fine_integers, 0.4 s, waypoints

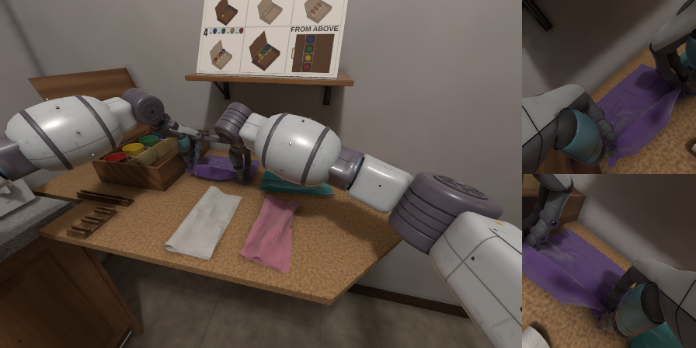R 852 188 937, 0 -1 -100, 100 4 0, 0, tips 24 54 153, 30 74 153, 5 62 155. L 866 376 966, 0 0 -100, -96 27 0, 0, tips 22 -51 154, 29 -68 155, 5 -63 155. Base. Head 10 32. Camera 248 15 1327, 84 14 -52, 17 -99 0
85198,18798,93735,21687,22618,-88,0,2354,5393,15281,3017,7413,15325,525,6180,15480,86580,37630,96557,19003,-24994,-15,0,2152,-5076,15357,2933,-6753,15465,531,-6330,15511,0,0,0,1700,5507

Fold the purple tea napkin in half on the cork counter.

83516,18814,96063,21736,22670,-19,0,2286,6646,14812,2999,6995,15204,610,5568,15169,85814,37622,96906,18999,-24997,-17,17,2277,-6618,14829,2896,-5765,15084,605,-5713,15223,-3,1,-1,1676,5502
